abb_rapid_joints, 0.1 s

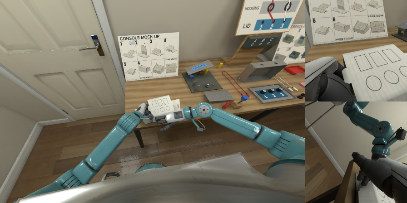R joints 17 50 -42 112 91 -40 -75, 367 -122 831, 26 33 -91, -1 94 34, 0, tips 64 96 80, 23 81 105, 5 84 111. L joints 18 9 -48 103 0 -57 73, 436 -64 831, 5 -61 -79, -99 -10 2, 0, tips 19 -40 120, 18 -52 120, 6 -44 67. Torso joints 326. Base. Head -10 54. Camera 132 -12 1373, 58 -10 -81, -17 -99 0
T_ROB_R: MoveAbsJ [17.5,50.4,-42.4,111.8,90.8,-39.6,-75.0], vmax, fine, tool0;
T_ROB_R: g_MoveTo 0.0;
T_ROB_R: Set_thumb [64.3,95.7,79.7];
T_ROB_R: Set_index [22.8,80.6,104.8];
T_ROB_R: Set_middle [4.7,84.3,111.0];
T_ROB_L: MoveAbsJ [18.4,8.7,-47.9,103.3,-0.2,-56.8,72.6], vmax, fine, tool0;
T_ROB_L: g_MoveTo 0.0;
T_ROB_L: Set_thumb [19.4,-40.2,119.9];
T_ROB_L: Set_index [17.6,-52.4,120.1];
T_ROB_L: Set_middle [6.5,-43.6,67.4];
Set_torso [326.4];
Set_base [0.0,0.0,0.0];
Set_head [-9.9,54.0];

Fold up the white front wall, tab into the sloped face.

T_ROB_R: MoveAbsJ [18.4,49.1,-42.7,109.5,91.2,-40.2,-76.1], vmax, fine, tool0;
T_ROB_R: Set_thumb [64.1,96.1,79.4];
T_ROB_R: Set_index [22.9,80.8,104.8];
T_ROB_R: Set_middle [4.6,83.9,111.4];
T_ROB_L: MoveAbsJ [17.6,9.4,-47.5,102.3,0.8,-53.8,72.8], vmax, fine, tool0;
T_ROB_L: g_MoveTo 12.2;
T_ROB_L: Set_thumb [15.4,-27.2,123.9];
T_ROB_L: Set_index [15.6,-67.4,125.1];
T_ROB_L: Set_middle [6.5,-43.6,64.4];
Set_base [0.0,-0.1,0.0];
